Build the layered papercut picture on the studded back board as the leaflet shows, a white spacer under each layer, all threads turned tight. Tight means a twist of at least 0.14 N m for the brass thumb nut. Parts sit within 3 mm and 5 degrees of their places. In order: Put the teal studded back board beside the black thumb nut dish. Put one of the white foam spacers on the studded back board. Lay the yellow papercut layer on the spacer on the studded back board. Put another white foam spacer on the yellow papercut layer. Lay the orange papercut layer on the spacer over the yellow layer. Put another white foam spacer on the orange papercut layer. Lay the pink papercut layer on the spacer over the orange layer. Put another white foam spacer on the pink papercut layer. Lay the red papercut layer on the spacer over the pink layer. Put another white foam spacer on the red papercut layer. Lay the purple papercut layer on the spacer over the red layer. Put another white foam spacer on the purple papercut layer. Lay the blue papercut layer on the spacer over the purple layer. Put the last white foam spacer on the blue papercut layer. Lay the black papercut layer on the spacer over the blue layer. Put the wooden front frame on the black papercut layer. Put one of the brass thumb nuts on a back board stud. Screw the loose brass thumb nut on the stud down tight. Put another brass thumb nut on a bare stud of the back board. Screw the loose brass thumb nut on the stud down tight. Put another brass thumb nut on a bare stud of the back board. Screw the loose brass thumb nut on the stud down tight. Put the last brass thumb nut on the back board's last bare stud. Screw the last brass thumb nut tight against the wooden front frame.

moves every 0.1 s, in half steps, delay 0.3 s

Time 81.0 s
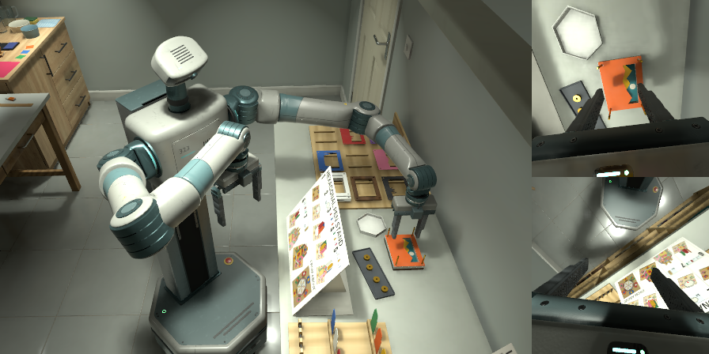C542 R476724466500600500570500571128e434656393 L613783493501600500600499502069e581712572

L421506621501502504500e467482625
L421506621
L421506621
L420508622
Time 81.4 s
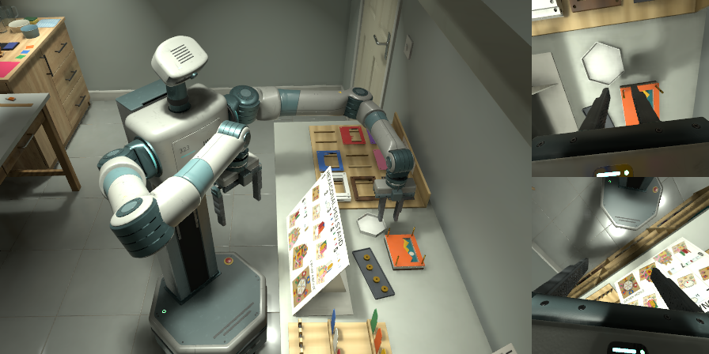C542 R477724467500600500570500571128e434656393 L599783515502600500600498502043e577711600

L421506621
L423506623
L424504621
L423506620501502502500
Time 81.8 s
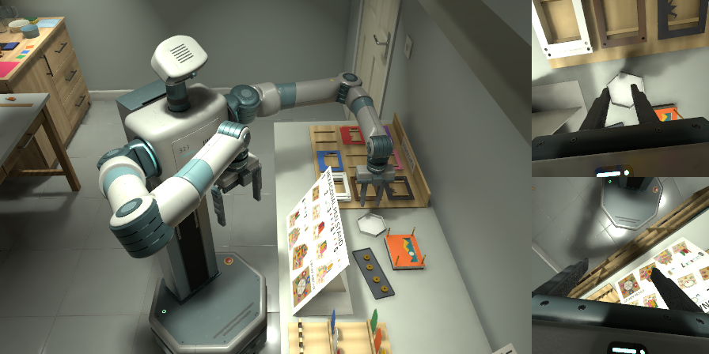C542 R477724467500600500570500571128e434656393 L587784535501600500600499501043e568706620

L425508619
L427514615e422452592
L438522596
L455532566
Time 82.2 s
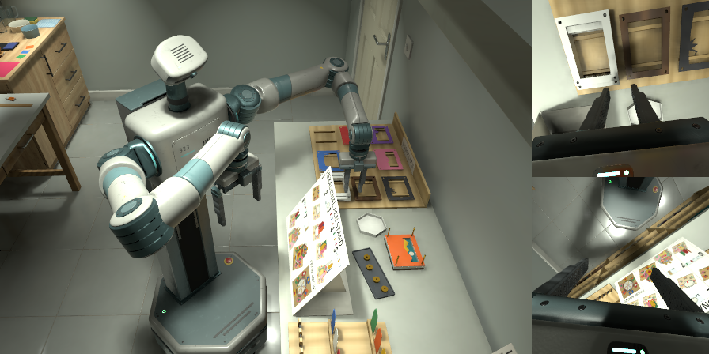C542 R477724467500600500570500571128e434656393 L575785555500600500600500501043e556698638

L475528535
L488518515
hold
hold
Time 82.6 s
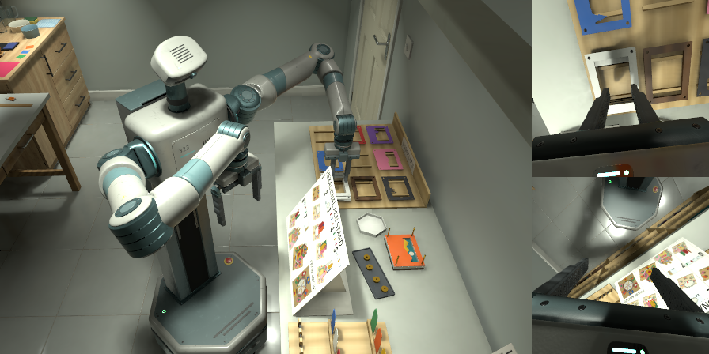C542 R476724467500600500571500571128e434656393 L566788569500600500600500500043e548693647

hold
hold
L494506499
L493514497
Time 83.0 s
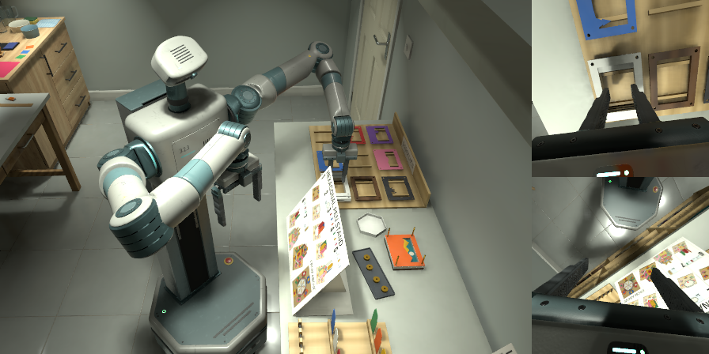C542 R477724466500600500571500571128e434656393 L565791571500600500600500500043e547693648

L492522496
L495520496
L496514498
hold
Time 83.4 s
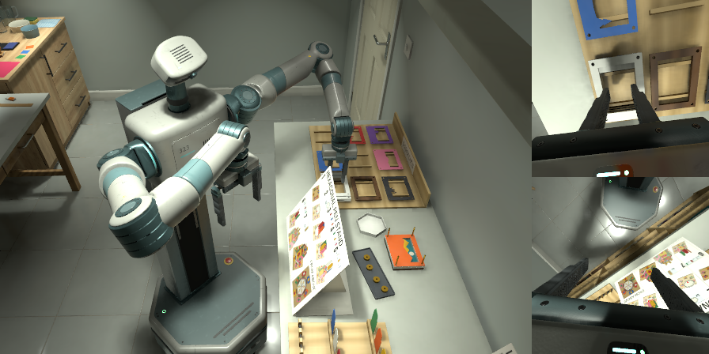C542 R477724467500600500570500571128e434656393 L564793571500600500600500500043e547693647

hold
L498498501499500498511
hold
hold
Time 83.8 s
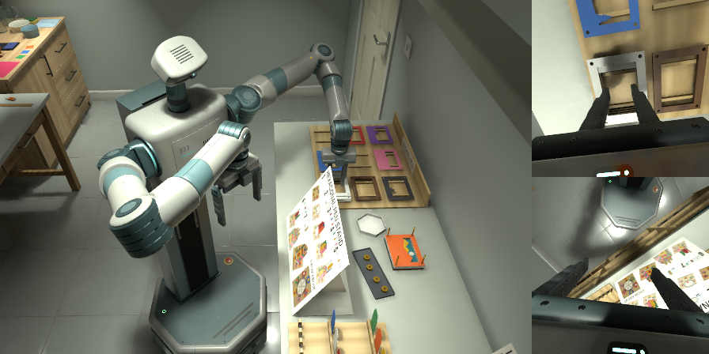C542 R477724467500600500570500571128e434656393 L564795570500600500600500500043e548694646

hold
L497496499
L497482499
L497468499
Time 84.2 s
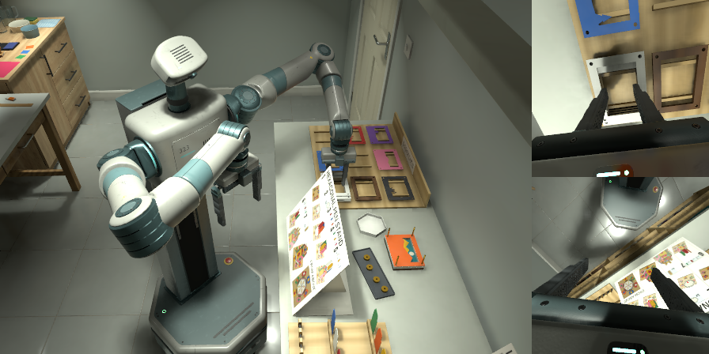C542 R477724467500600500570500571128e434656393 L564795570500600500600500500051e548694647

L498458501
L497456499
L497468499
L497482499
hold
